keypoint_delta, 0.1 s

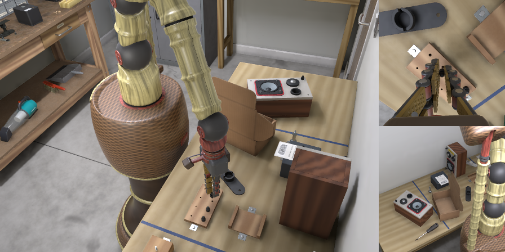R 21 868 666, -1 100 1, 39 1 -92, 8. Base. Camera 935, -5 66 75, 100 7 0

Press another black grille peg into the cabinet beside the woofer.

R504466516502500497498500505 B500500500
